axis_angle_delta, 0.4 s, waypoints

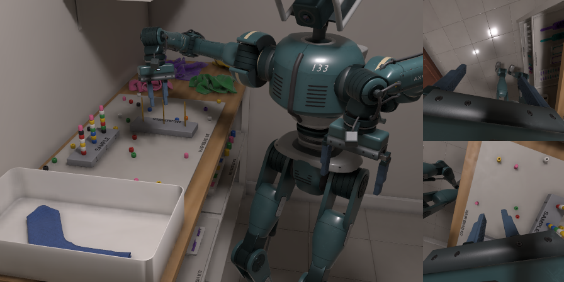R 295 -409 219, 12 19 -97, 86 -51 1, 33. L 428 311 278, 0 0 -100, 0 -100 0, 110. Base. Camera 1280 626 805, -69 -57 -46, -64 77 1

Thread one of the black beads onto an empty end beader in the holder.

right position: -2.6 -14.6 -1.4; rotation: 0.19 -0.17 -0.97 24.6
left position: 0.0 0.0 0.0; rotation: 0.99 0.09 0.06 0.1
base: 0.0 0.0 0.0
